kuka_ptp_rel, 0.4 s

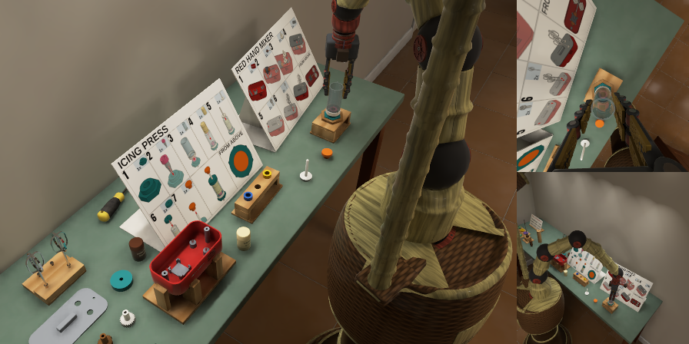R joints 28 18 31 90 0 40 -165, 535 -267 1023, 0 0 -100, -68 -74 0, 42. Torso joints 328. Base. Camera -315 750 1960, 54 -45 -71, -63 -77 1

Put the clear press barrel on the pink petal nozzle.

PTP_REL {A1 -0.16, A2 0.08, A3 0.07, A4 -0.12, A5 -0.06, A6 0.11, A7 31.51}
GRIP(33.9)
